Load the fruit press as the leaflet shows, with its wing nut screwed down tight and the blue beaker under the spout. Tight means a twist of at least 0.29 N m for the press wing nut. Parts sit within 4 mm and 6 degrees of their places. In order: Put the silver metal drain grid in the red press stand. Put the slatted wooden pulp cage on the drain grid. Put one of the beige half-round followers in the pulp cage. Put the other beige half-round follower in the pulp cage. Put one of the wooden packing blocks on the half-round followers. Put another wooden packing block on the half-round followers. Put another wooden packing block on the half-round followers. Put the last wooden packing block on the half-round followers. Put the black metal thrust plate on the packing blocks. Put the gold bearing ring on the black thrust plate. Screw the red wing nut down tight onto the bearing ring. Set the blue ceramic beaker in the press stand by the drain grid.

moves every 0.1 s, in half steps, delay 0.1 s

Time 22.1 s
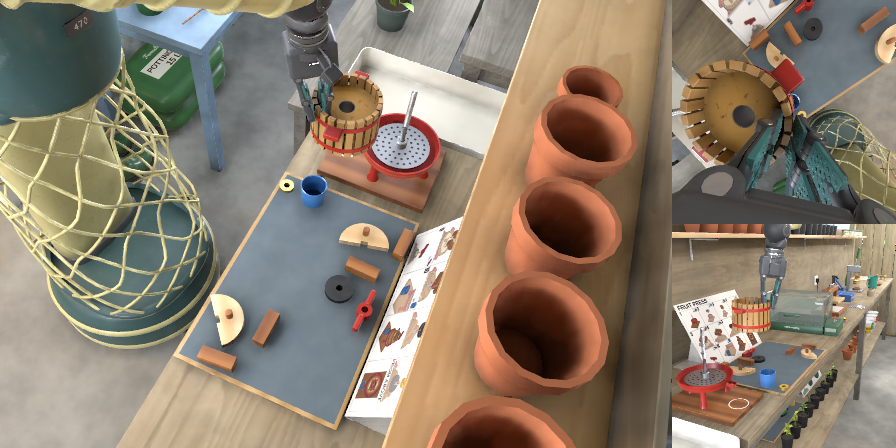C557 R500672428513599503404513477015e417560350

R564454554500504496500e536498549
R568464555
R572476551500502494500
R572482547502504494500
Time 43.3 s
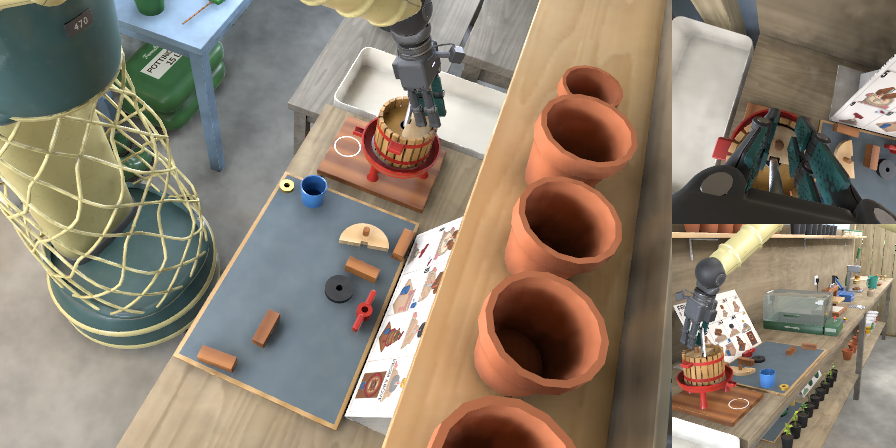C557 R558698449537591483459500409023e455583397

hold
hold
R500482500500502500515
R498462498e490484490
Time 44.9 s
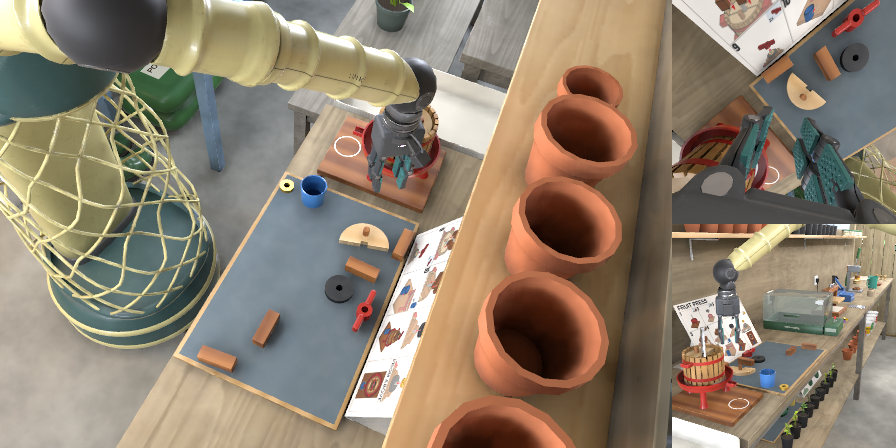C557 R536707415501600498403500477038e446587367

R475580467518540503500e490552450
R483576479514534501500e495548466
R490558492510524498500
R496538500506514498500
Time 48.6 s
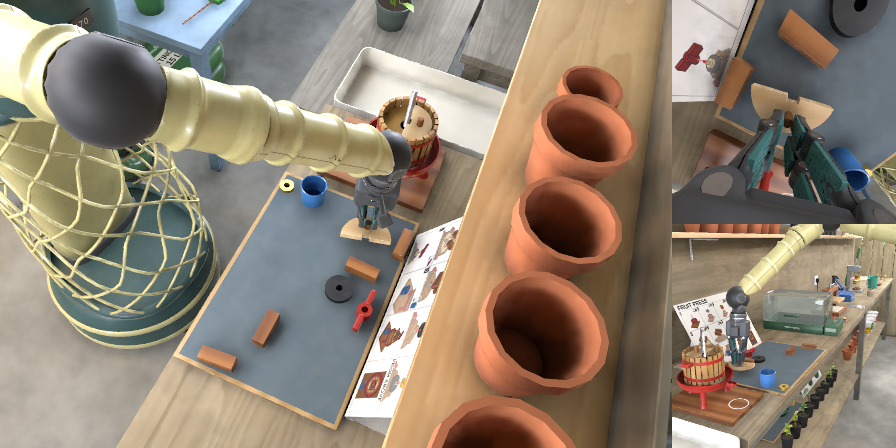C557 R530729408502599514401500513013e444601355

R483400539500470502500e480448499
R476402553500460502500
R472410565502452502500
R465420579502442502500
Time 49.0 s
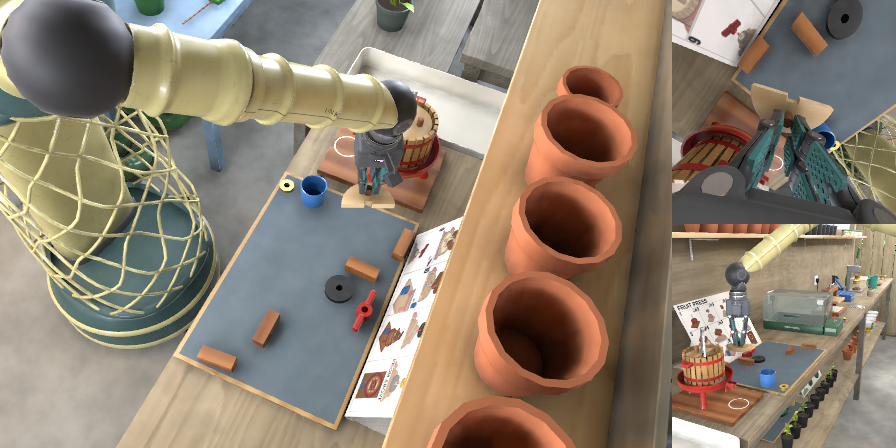C557 R527710414499599513400500496013e439589355

R465430589500434500500e503480520
R474446595500430500500
R490458596502430502500
R516476595502432502500
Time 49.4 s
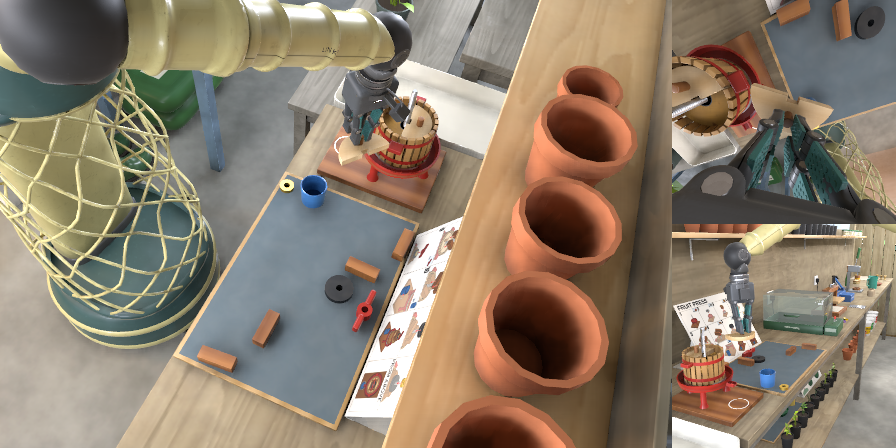C557 R519692434493599511416500446013e440584359

R539492590500438500500e553540568
R555508576500448500500
R562518558500460500500
R551520538502474500500
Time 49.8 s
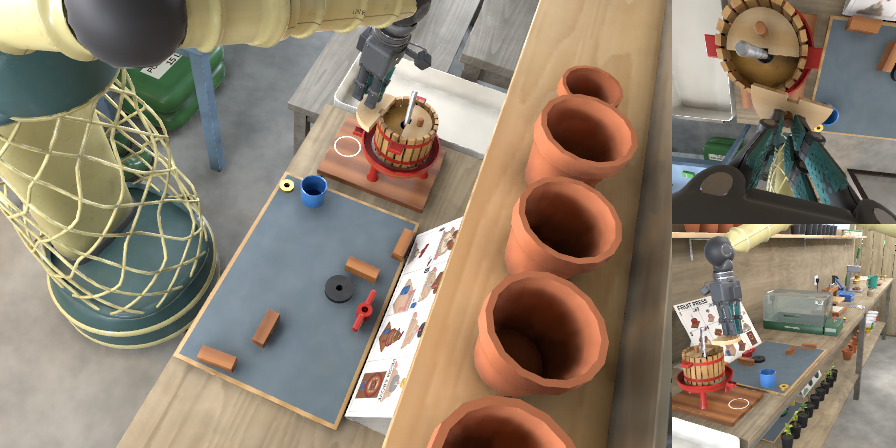C557 R527689453487599507450499414013e451591374

R535514523500486498500
R518506509500494496500
R504502502500498498500
hold
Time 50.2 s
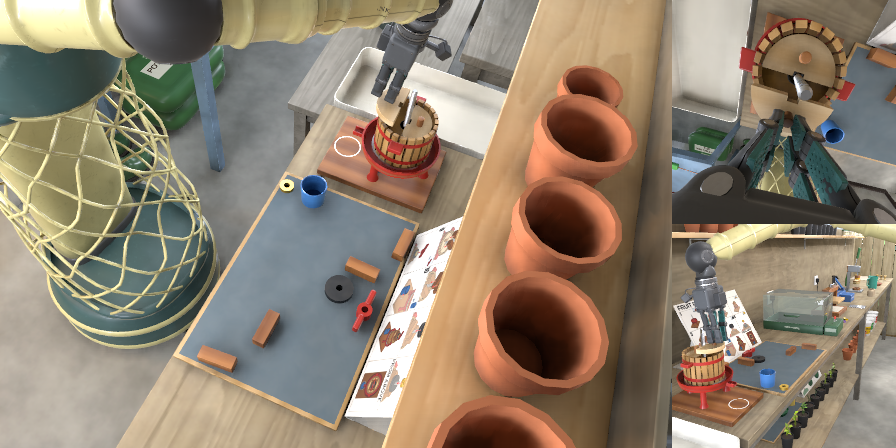C557 R535693459487599505462499407013e456597383

hold
hold
hold
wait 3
R508502496
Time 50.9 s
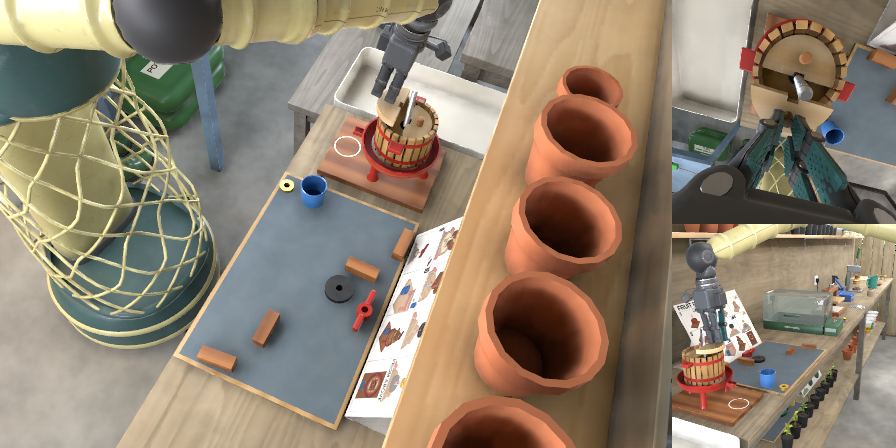C557 R535693459487599505462500407013e456597383

R516506493
R518506491
R516506491
R510502494500500498500
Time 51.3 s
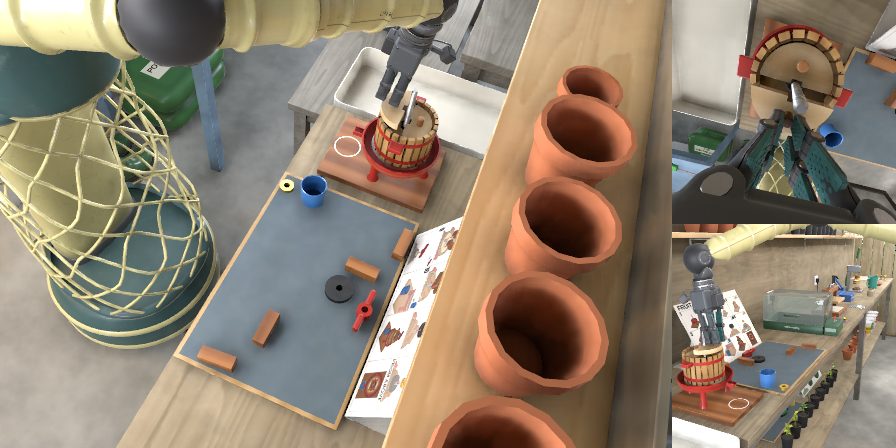C557 R538694458486599505462500407013e457599384

hold
hold
hold
hold
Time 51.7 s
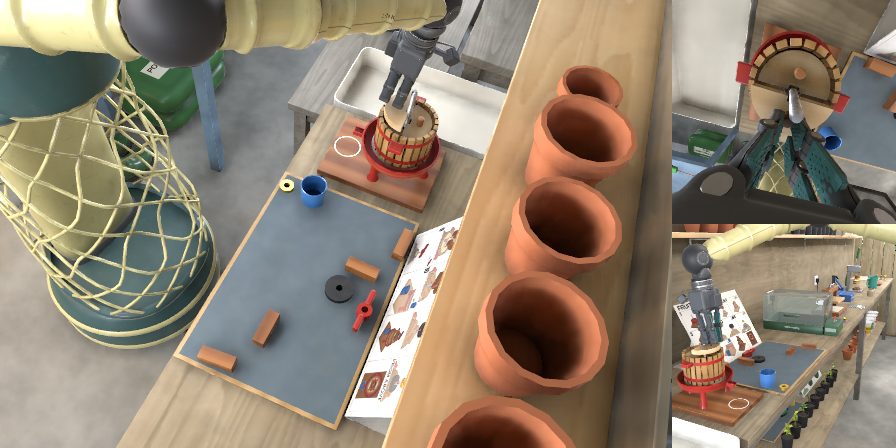C557 R539694457487599505462500407013e457599384

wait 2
R500508500e502512496
R500514500500498500500
R500516500
R498514502
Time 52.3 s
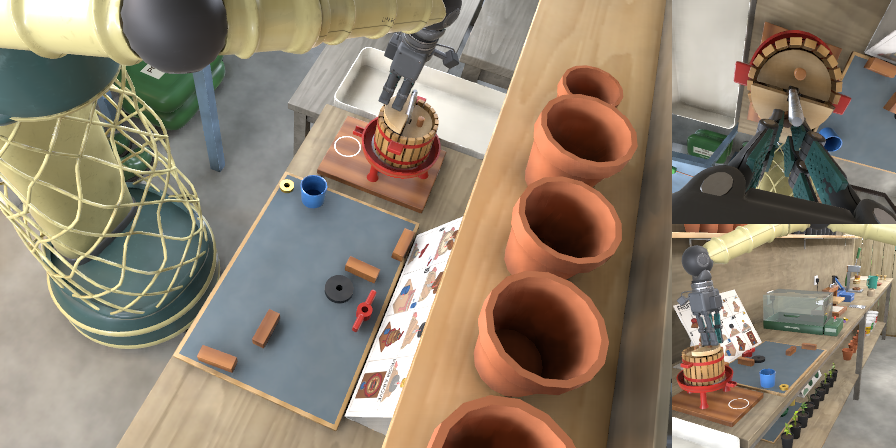C557 R539695457487599505462500407013e457601383

R498514502
R498516500
R498520500
R498518502
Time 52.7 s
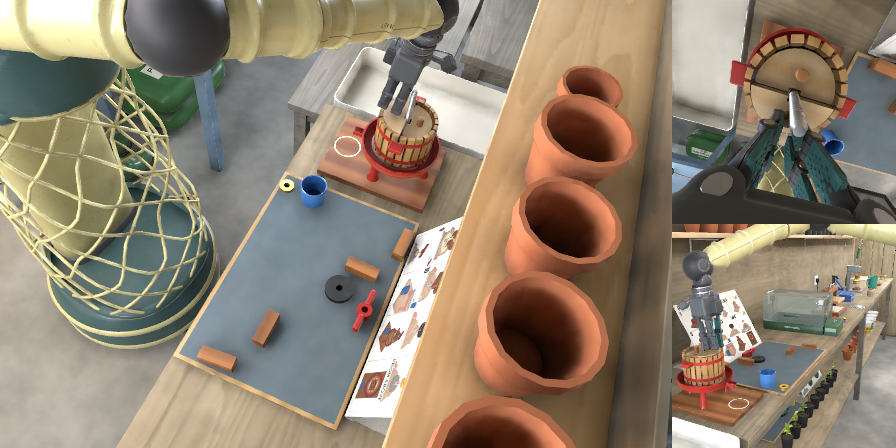C557 R539699457487599505463500407013e458603383

R498510502
hold
hold
R498500500500500502500
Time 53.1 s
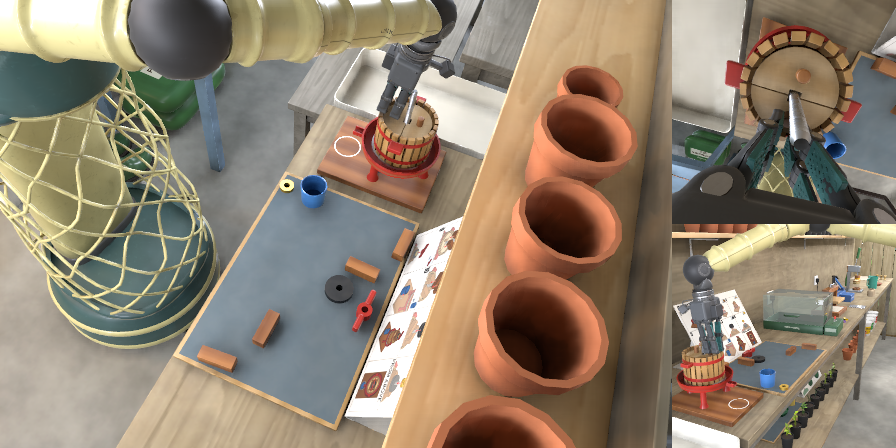C557 R539702457487599505463500407013e458604384

hold
hold
hold
R500500502500500500516
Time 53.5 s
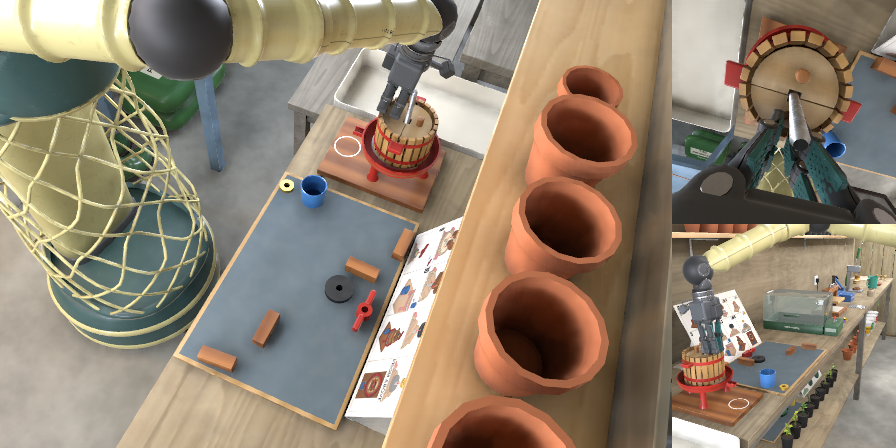C557 R539702457487599505463500407013e458604384

hold
hold
hold
hold
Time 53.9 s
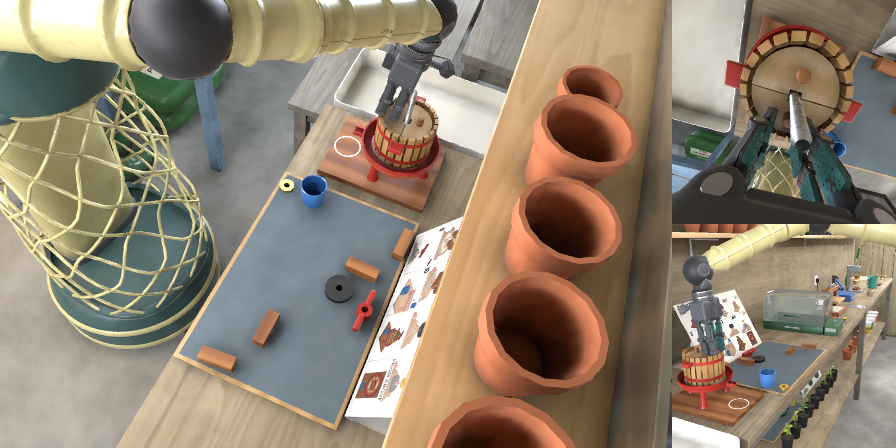C557 R539702457487599505463500407029e458604384

R498500500
hold
R500500500
hold
R500490500500500500540
R500472500500500500540
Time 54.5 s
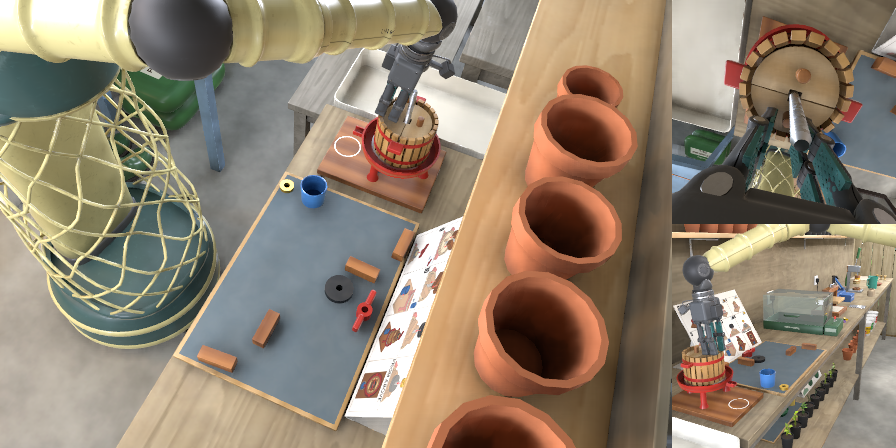C557 R539702457487599505463500407029e458604384

R502444496498500498540e492472496
R504418490498500496539
R509408474496500492500
R512410454493502484500
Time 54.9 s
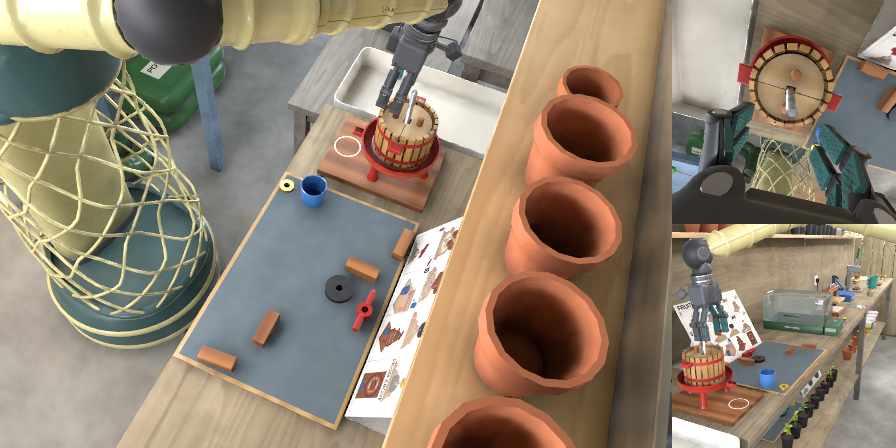C557 R540688456489599504463499407085e456598383

R514436436491502476500e461436461
R515472423487502467500e460448452
R515508415485502465500
R515532413485502465500
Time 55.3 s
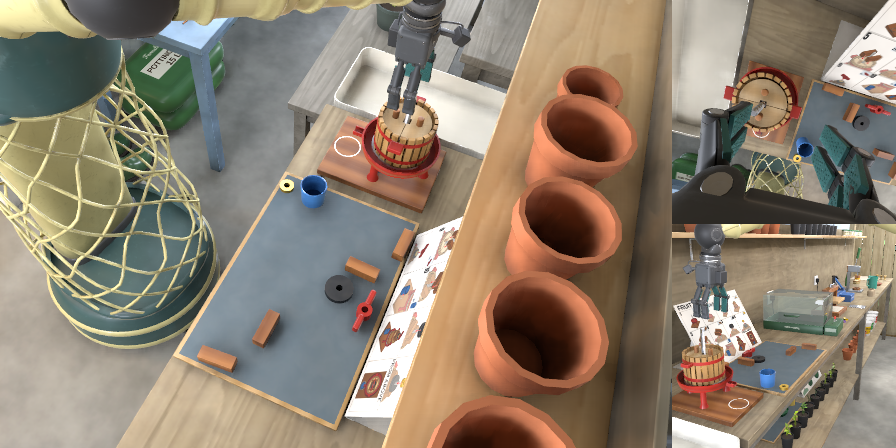C557 R543677441510599495462500408086e448584375

R515550417485502465500
R513564418485504465500e483484481
R511574424485504467500e492496490
R511582432487502471500e504508498
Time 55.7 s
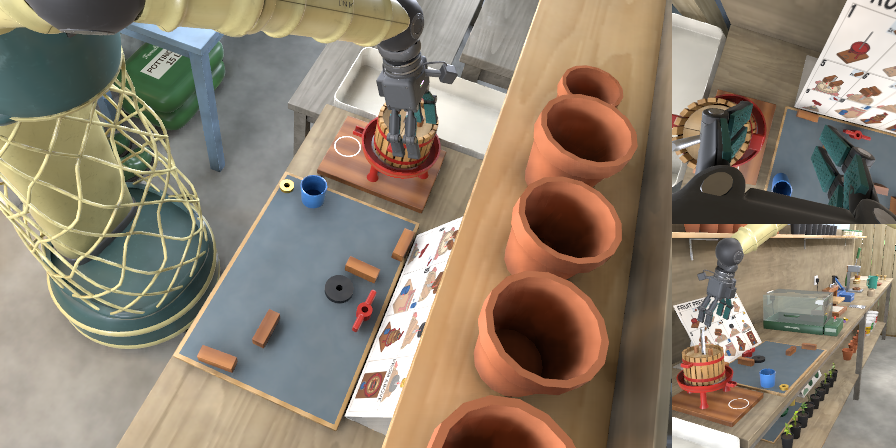C557 R546689422534593484459500409086e442578369

R510586440489502476500e512518504
R508586448491502480500e516530503
R506588456491500482500e520542501
R506586458491500482500e522552497
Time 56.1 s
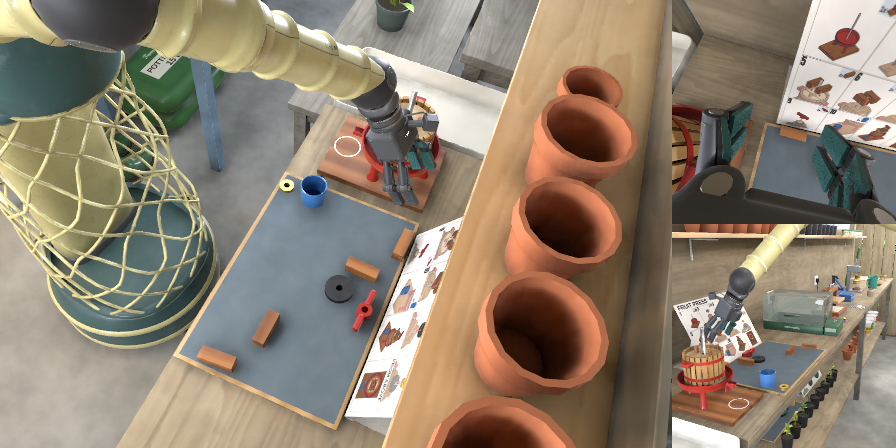C557 R548707409549584477458500409086e444582368

R505588462493502484500e520562491
R505586464493502486500e519570487
R505574470494502488500e515566485
R503554476494502490500e510552488
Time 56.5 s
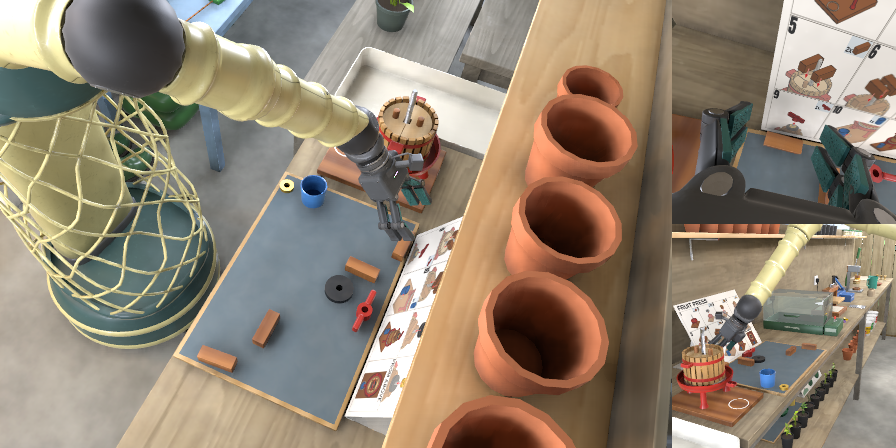C557 R549726401558577473458500409086e448595366

R503530486
R500512496
R500502502500500498500
R498502502
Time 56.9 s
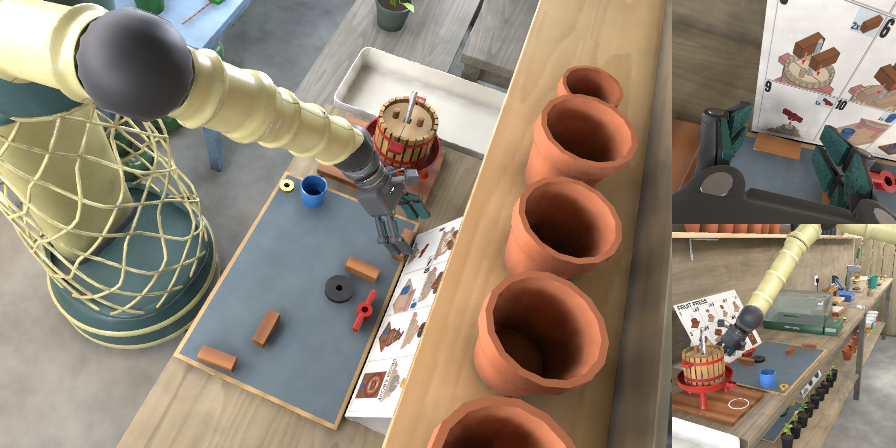C557 R550731398560574471457500410086e450602365

hold
hold
hold
hold
R504514498
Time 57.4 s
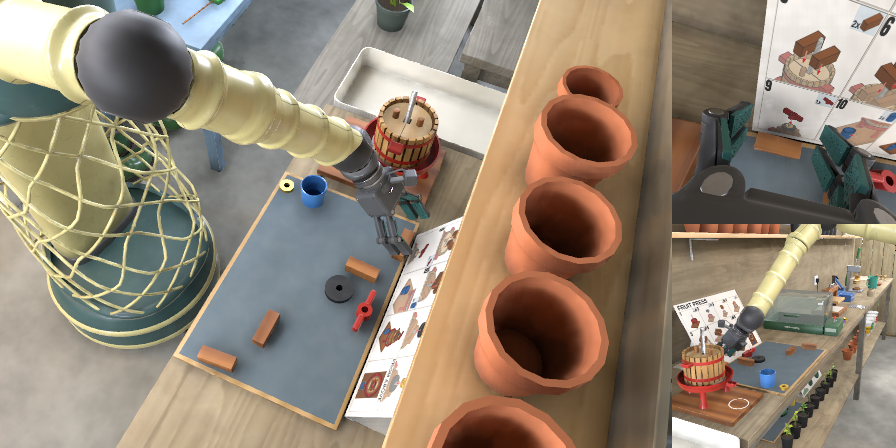C557 R550732399561574471457500410086e450602365

R506526496500498500500
R506530498
R504524498
R500514500
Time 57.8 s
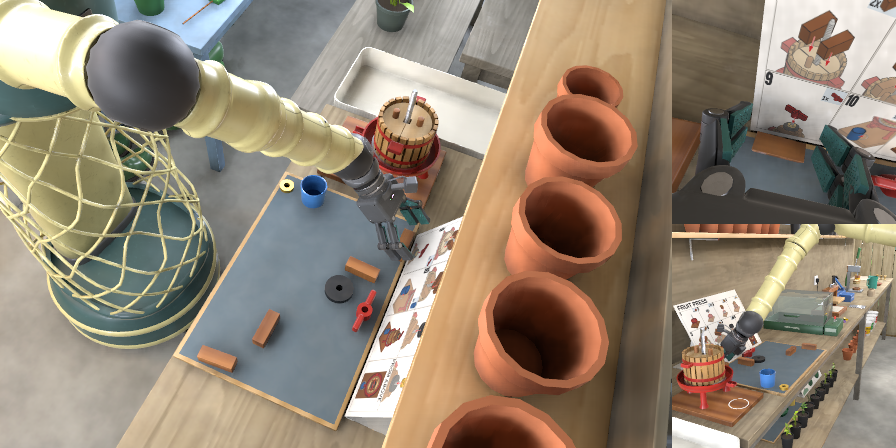C557 R551737398561574472458500409086e451606365

hold
hold
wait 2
R500500500500500500460
R500500500500500500460
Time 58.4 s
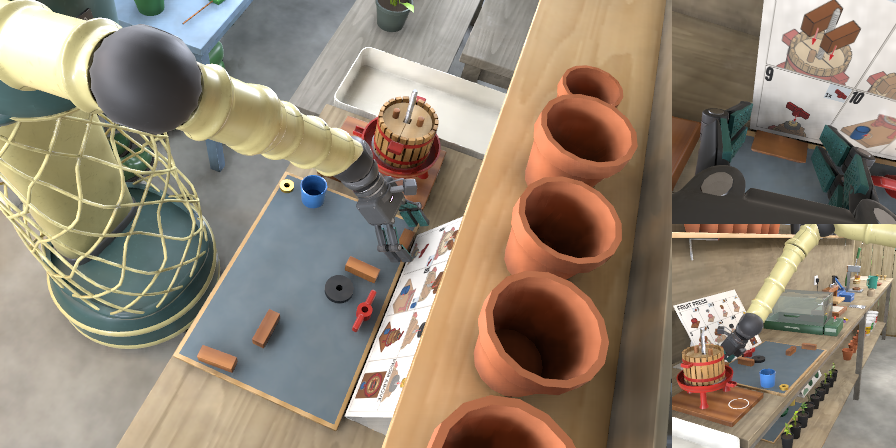C557 R551738398561574472458500409086e451607365

R500500500500500500460
R500500500500500500460
R500500500500500500490
R500500500500500500490
R500500500498500500490
Re498504496
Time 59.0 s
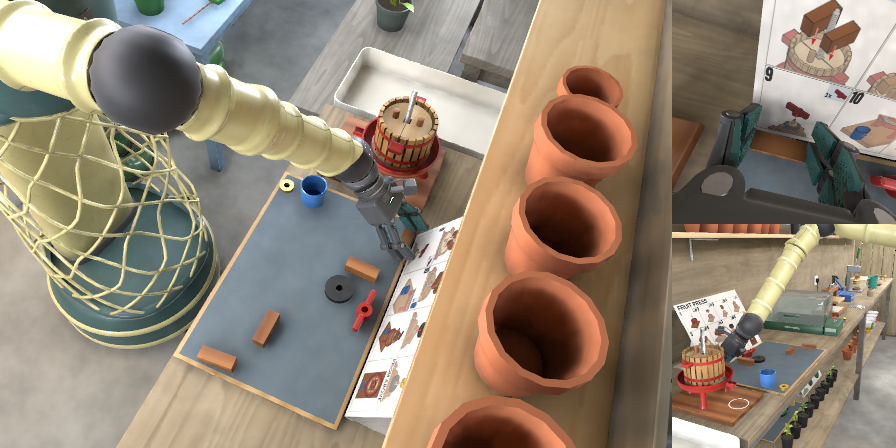C557 R551738398561574472458500409067e451607365

R500500500500500500500
hold
hold
hold
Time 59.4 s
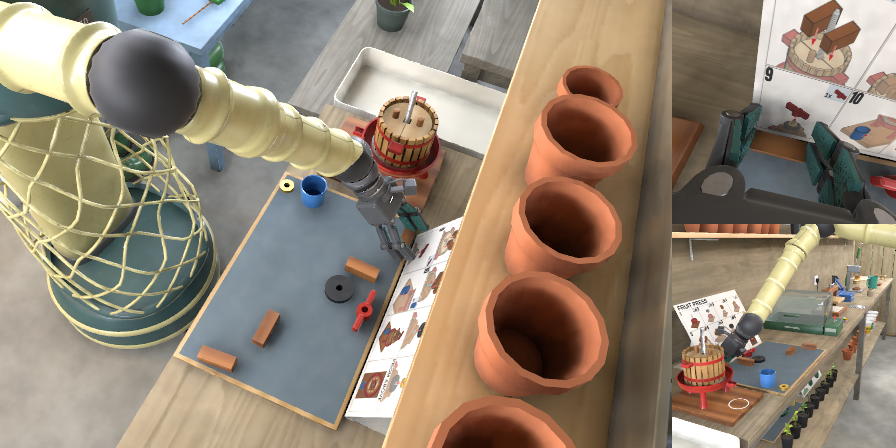C557 R551738398561574472458500409067e451608364

hold
R500482504500496500500
R500462510500492500500
R501436524500482500500
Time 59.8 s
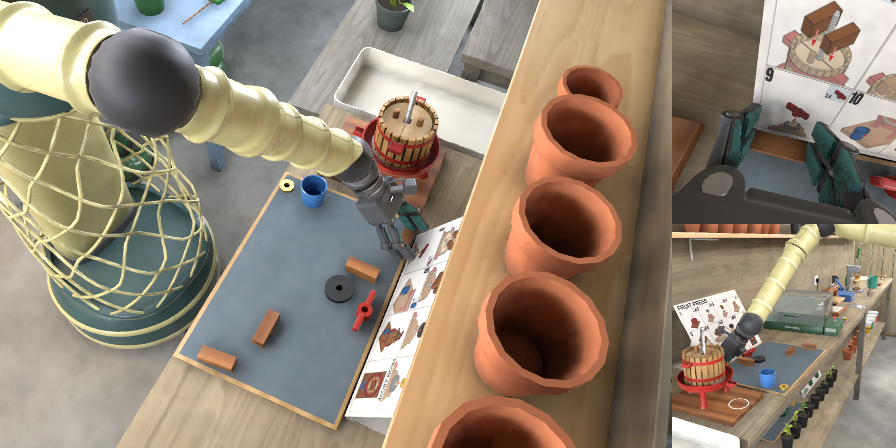C557 R551737398562574472459500409067e451607364

R502418540500468500500e476430493
R502406552500458502500e470422493
R502402558500452500500
R502400562502446500500
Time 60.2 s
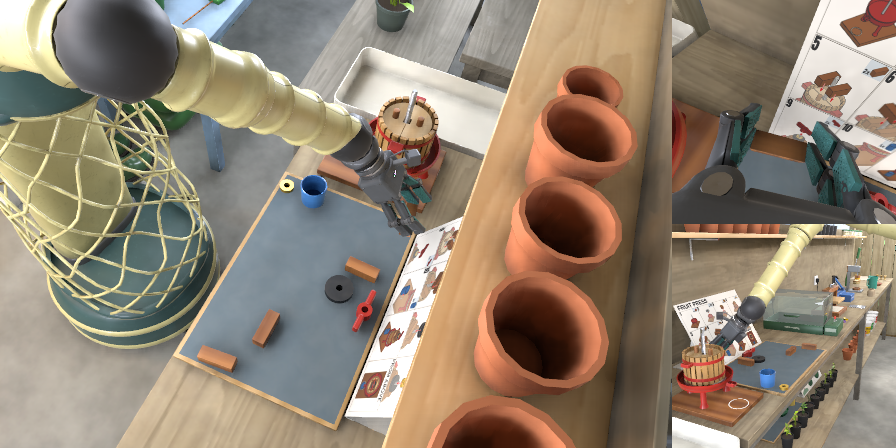C557 R551720406566574486480499402067e446592364

R502402566502444500500
R503402568502444500500
R501404568500444502500
R501404568500444502500
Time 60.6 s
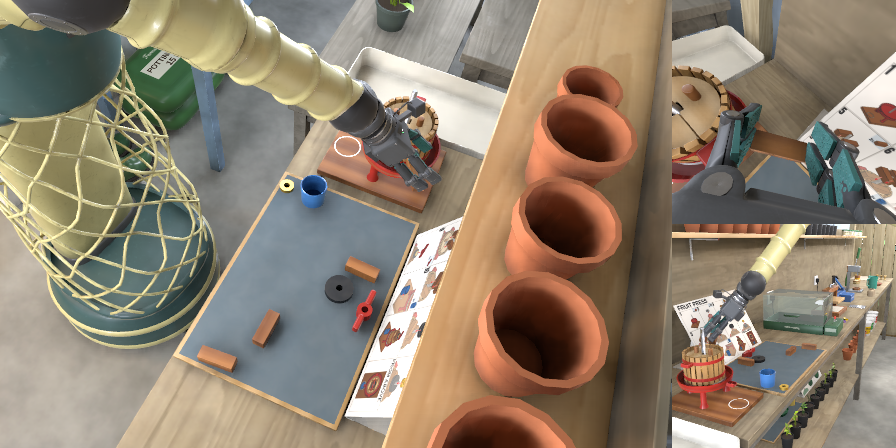C557 R552699420566574514520500402067e440573369

R501406570500444500500
R501412570502444500500
R501424572502444500500
R501442578500444500500
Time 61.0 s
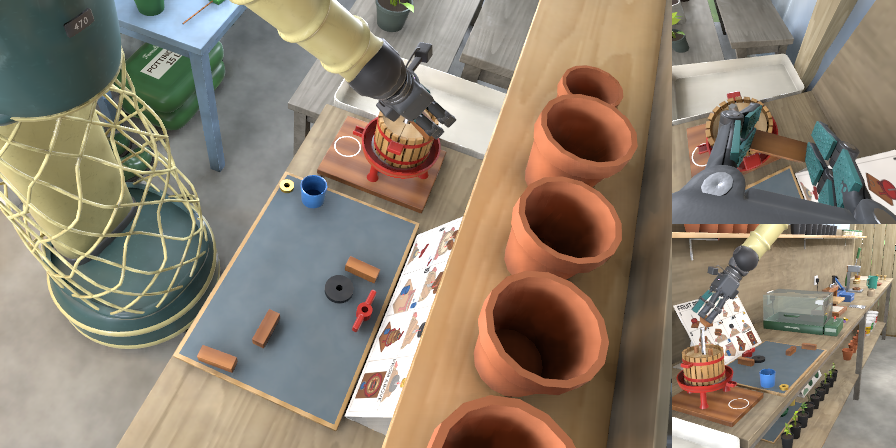C557 R552679435555574539558500419067e436556386

R501460584500444500500e519508537
R501490588502448500500e531530525
R501516582502456500500e539544523
R502526562502470500500e533540517
